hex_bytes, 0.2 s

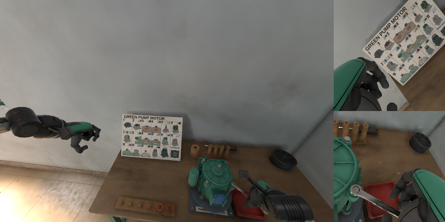R 323 555 216, -18 98 7, 72 8 69, 15, tips 17 26 106, 17 68 108, 6 44 75, -10 40 66, -21 39 60. L -305 384 334, 0 100 0, -32 0 -95, 15, tips 17 -26 106, 18 -68 108, 6 -44 74, -10 -40 66, -21 -39 59. Base. Camera 755, 0 55 83, 100 0 0

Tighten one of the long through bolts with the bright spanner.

7F57F8811800800800EBA80183F7FE8017C8800800800800800800800800800800800800800800800800D87800800800800800800800800800800800800800800800800800800
